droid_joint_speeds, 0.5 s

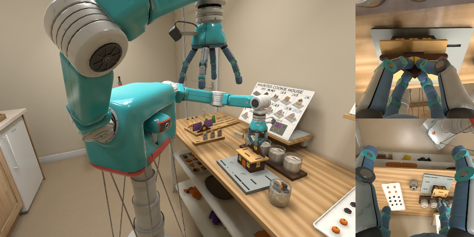R joints 131 62 -82 88 -48 110 151, 372 -194 531, 0 0 -100, 0 100 0, 126, tips 0 -73 123, 72 0 123, 0 72 123, -72 0 123. L joints 62 48 -49 85 -105 97 35, 526 264 144, 1 -3 -100, 99 -14 1, 10, tips 0 12 123, 12 0 123, 0 -12 123, -11 0 123. Torso joints 468. Base. Camera 469 -663 598, -35 88 -33, 93 35 -5

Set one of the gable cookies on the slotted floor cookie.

[0.00, 0.00, 0.00, 0.00, 0.00, 0.00, 0.00, 0.00, 0.000, 0.000, 0.000, 0.000, 0.000, 0.000, 0.000, 0.000, 0.000, 0.000, 0.000, 0.000, -0.02, -0.01, -0.01, -0.01, -0.01, -0.02, -0.01, 1.00, 0.000, 0.000, 0.000, 0.000, 0.000, 0.000, 0.000, 0.000, 0.000, 0.000, 0.000, -0.002, 0.000, 0.000, 0.000, 0.000]
